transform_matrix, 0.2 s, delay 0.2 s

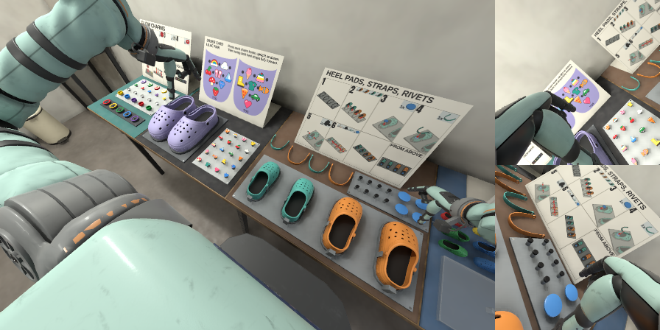R 523 -241 75, 6 3 -100, 90 43 6, 61, tips 13 -11 103, 13 89 104, 5 37 62. L 349 439 331, 0 0 -100, -100 0 0, 61, tips 13 11 103, 13 -89 104, 5 -37 62. Base. Camera 93 44 594, 43 35 -83, 57 -82 -4
right matrix: -0.430 0.901 0.059 0.523 0.903 0.429 0.028 -0.241 0.000 0.065 -0.998 0.075; gripper: 0.061; thumb: 0.013 -0.011 0.103; index: 0.013 0.089 0.104; middle: 0.005 0.037 0.062
left matrix: -0.001 -1.000 0.002 0.349 -1.000 0.001 0.001 0.439 -0.001 -0.002 -1.000 0.331; gripper: 0.061; thumb: 0.013 0.011 0.103; index: 0.013 -0.089 0.104; middle: 0.005 -0.037 0.062
base: 0.000 0.000 0.000

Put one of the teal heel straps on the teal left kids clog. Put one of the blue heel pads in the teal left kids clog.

right matrix: -0.430 0.901 0.059 0.524 0.903 0.429 0.028 -0.240 0.000 0.065 -0.998 0.070; gripper: 0.056; thumb: 0.013 -0.005 0.104; index: 0.013 0.083 0.105; middle: 0.005 0.036 0.063
left matrix: -0.019 -1.000 0.001 0.352 -1.000 0.019 0.001 0.436 -0.001 -0.001 -1.000 0.327; gripper: 0.056; thumb: 0.013 0.006 0.104; index: 0.013 -0.084 0.105; middle: 0.005 -0.036 0.063
